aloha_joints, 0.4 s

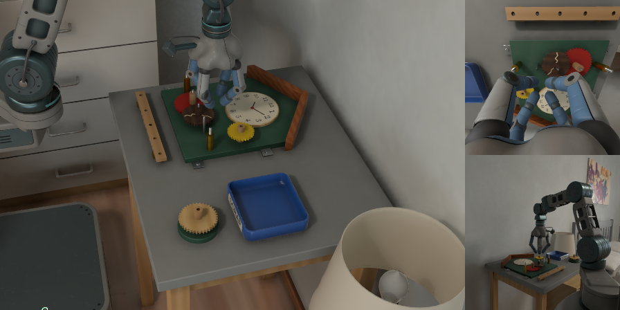R joints 52 -44 14 99 0 66 -55, 535 -186 91, 1 0 -100, 68 73 0, 24, tips 0 -23 157, 20 0 156, 0 20 156, -21 0 156. Torso joints 509. Base. Camera 256 -1266 937, 21 71 -67, 97 -25 4
[0.916, -0.773, 0.244, 1.733, 0.003, 1.156, -0.968, 0.15, 0.000, -0.023, 0.157, 0.020, 0.000, 0.156, 0.000, 0.020, 0.156, -0.021, 0.000, 0.156, 0.509, 0.000, 0.000, 0.000]

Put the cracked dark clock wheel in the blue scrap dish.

[0.920, -0.859, 0.185, 1.951, -0.003, 1.003, -0.882, 0.16, 0.000, -0.023, 0.158, 0.022, 0.000, 0.157, 0.000, 0.022, 0.158, -0.023, 0.000, 0.158, 0.509, 0.000, 0.000, 0.000]
